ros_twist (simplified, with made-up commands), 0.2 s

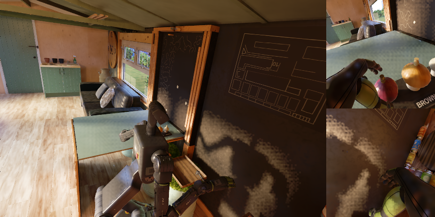R 487 -281 931, 77 7 -63, 63 -19 75, 70, tips 15 4 124, 21 89 125, 4 90 125, -12 90 122, -28 92 108. L 254 689 825, 41 23 -88, 16 -97 -18, 82, tips 15 2 124, 24 -95 125, 6 -95 125, -10 -40 63, -22 -40 58. Base. Camera -279 -902 1761, 35 86 -37, 94 -33 11

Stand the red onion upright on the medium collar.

right_twist: {linear: {x: 0.000, y: 0.000, z: 0.000}, angular: {x: 0.00, y: 0.00, z: 0.00}}
right_gripper: {position: 0.070}
right_thumb: {thumb_x: 0.000, thumb_y: 0.000, thumb_z: 0.000}
right_index: {index_x: 0.000, index_y: 0.000, index_z: 0.000}
right_middle: {middle_x: 0.000, middle_y: 0.000, middle_z: 0.000}
right_ring: {ring_x: 0.000, ring_y: 0.000, ring_z: 0.000}
right_little: {little_x: 0.000, little_y: 0.000, little_z: 0.000}
left_twist: {linear: {x: -0.033, y: -0.010, z: 0.156}, angular: {x: 0.00, y: 0.00, z: 0.00}}
left_gripper: {position: 0.082}
left_thumb: {thumb_x: 0.000, thumb_y: 0.000, thumb_z: 0.000}
left_index: {index_x: 0.000, index_y: 0.000, index_z: 0.000}
left_middle: {middle_x: 0.000, middle_y: 0.000, middle_z: 0.000}
left_ring: {ring_x: 0.001, ring_y: 0.000, ring_z: 0.006}
left_little: {little_x: 0.000, little_y: 0.000, little_z: 0.000}
cmd_vel: {linear: {x: 0.000, y: 0.000}, angular: {z: 0.00}}
